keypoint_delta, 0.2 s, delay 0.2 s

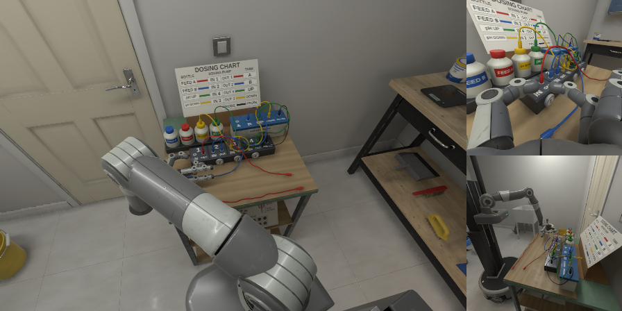R -188 789 643, 59 3 81, 81 -1 -59, 15, tips 0 -21 158, 30 123 159, 0 18 160, -30 124 157. Base. Head -28 50. Camera 1664, 0 77 64, 100 0 0

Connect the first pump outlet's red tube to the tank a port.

R535436438446570508461570516t500499500i500503497m500501500r500500500
